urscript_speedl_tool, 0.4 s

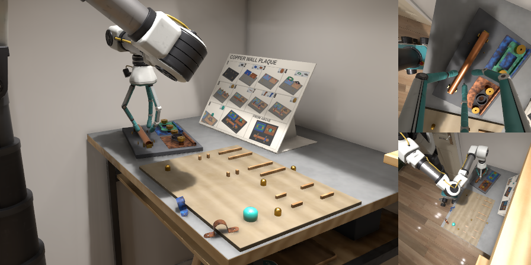R -174 345 1185, 1 100 4, 94 -2 33, 39, tips 0 -26 199, 23 13 200, -22 13 199. Base. Camera 406, 0 29 96, 100 1 0

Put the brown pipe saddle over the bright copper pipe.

speedl(in_tool([-0.273, 0.005, -0.028, -0.16, 0.29, -0.17]), a=5)
rq_move(198)
set_thumb([0.000, 0.000, 0.000])
set_index([0.000, 0.000, 0.000])
set_middle([0.000, 0.000, 0.000])
set_base([0.000, 0.000, 0.000])
